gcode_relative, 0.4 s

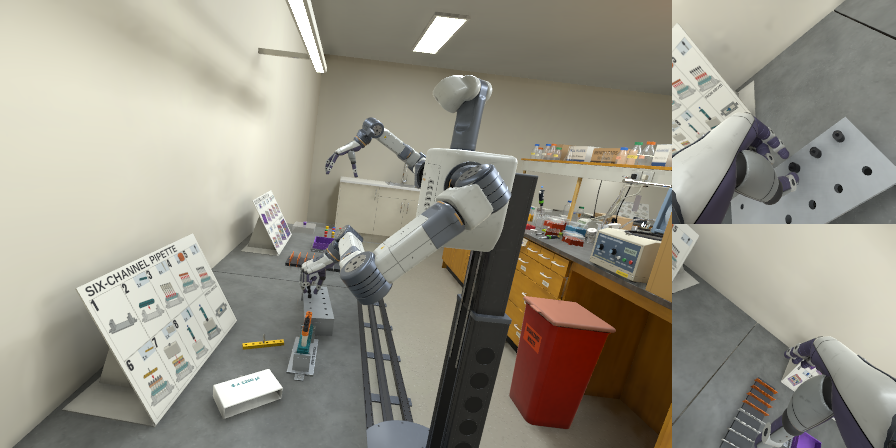R 376 -409 462, 0 0 -100, 100 0 0, 96, tips 15 -12 123, 21 106 124, 4 106 125, -13 107 122, -28 104 102. L 448 -60 86, 0 0 -100, -100 -5 0, 10, tips 15 -29 124, 15 -65 125, 6 -44 74, -10 -40 66, -21 -39 60. Base. Camera 434 1026 565, -4 -98 -22, -99 2 12

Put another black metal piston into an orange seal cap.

T2 G91 G1 X0.7 Y0.1 Z-9.0 A0.0 B0.2 C0.2 S0.0
T2 M100 (thumb) 0.1 -5.3 0.0
T2 M100 (index) 1.5 6.2 0.2
